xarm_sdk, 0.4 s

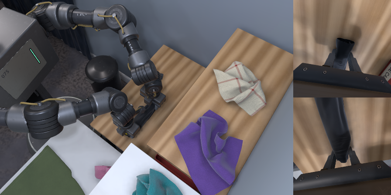R 597 10 813, 0 -1 -100, 98 -19 1, 36. L 636 184 814, 0 0 -100, 98 -19 0, 37. Base. Camera 858 -269 1842, -23 41 -88, 90 44 -3
right.set_servo_cartesian([597.5, 9.6, 813.2, 179.7, 0.3, 79.0])
right.set_gripper_position(279)
left.set_servo_cartesian([635.7, 183.6, 814.0, -179.9, -0.1, 78.8])
left.set_gripper_position(285)
base.move(0.0, 0.0, 0.0)

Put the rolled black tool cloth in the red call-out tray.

right.set_servo_cartesian([597.7, 9.4, 813.9, 179.6, 0.3, 78.9])
right.set_gripper_position(240)
left.set_servo_cartesian([635.9, 183.6, 813.6, -179.9, -0.2, 78.8])
left.set_gripper_position(239)
base.move(-0.1, 0.0, 0.0)
